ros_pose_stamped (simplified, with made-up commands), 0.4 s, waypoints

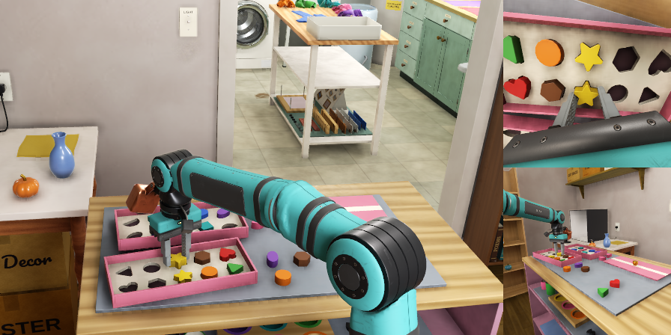R 621 431 42, 0 0 -100, -57 82 0, 39. Base. Camera -559 338 852, 90 -5 -44, -4 -100 4
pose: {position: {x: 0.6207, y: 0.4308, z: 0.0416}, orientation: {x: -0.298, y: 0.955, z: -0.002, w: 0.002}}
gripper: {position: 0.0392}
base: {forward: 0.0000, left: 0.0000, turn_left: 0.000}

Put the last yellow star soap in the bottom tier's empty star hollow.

pose: {position: {x: 0.6208, y: 0.4312, z: 0.0374}, orientation: {x: -0.295, y: 0.956, z: 0.000, w: -0.001}}
gripper: {position: 0.0294}
base: {forward: -0.0002, left: -0.0001, turn_left: 0.000}
